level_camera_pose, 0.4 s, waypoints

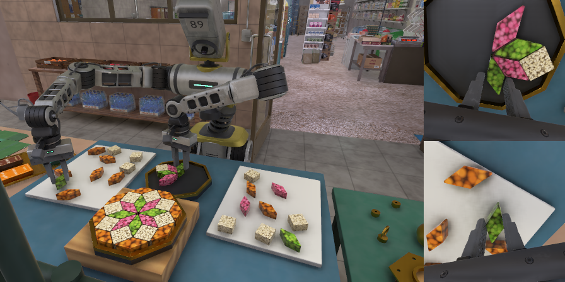R -480 471 683, 0 100 0, -90 0 -44, 26. L -105 471 768, 0 100 0, -86 0 52, 31. Base. Camera 518, 0 44 90, 100 0 0
R380618421500600500410500456026 L474618442500600500414500552031 B500500500

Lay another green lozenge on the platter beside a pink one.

R389610421500600500410500457023 L481611435500600500414500551043
